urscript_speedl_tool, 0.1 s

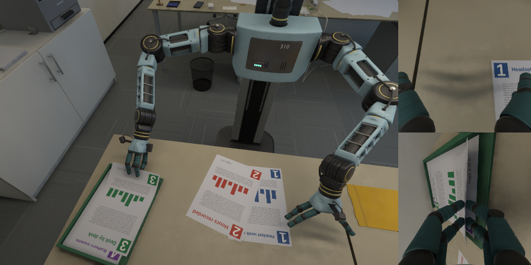R -269 745 422, -21 67 -71, 20 74 64, 0, tips 19 -7 133, 19 8 132, -19 8 133, -19 -7 133. L 374 740 205, -10 86 -51, -99 -3 14, 112, tips 19 93 114, 19 -95 113, -19 -95 113, -19 91 115. Base. Camera 790, -1 77 64, 100 2 0

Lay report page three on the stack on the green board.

speedl(in_tool([0.036, -0.003, 0.041, 0.00, 0.00, 0.00]), a=5) # right
rq_move(254) # right
set_thumb([0.000, 0.000, 0.000]) # right
set_index([0.000, 0.000, 0.000]) # right
set_middle([0.000, 0.000, 0.000]) # right
set_ring([0.000, 0.000, 0.000]) # right
speedl(in_tool([0.000, 0.000, 0.000, 0.00, 0.00, 0.00]), a=5) # left
rq_move(0) # left
set_thumb([0.000, 0.000, 0.000]) # left
set_index([0.000, 0.000, 0.000]) # left
set_middle([0.000, 0.000, 0.000]) # left
set_ring([0.000, 0.000, 0.000]) # left
set_base([0.000, 0.000, 0.00])
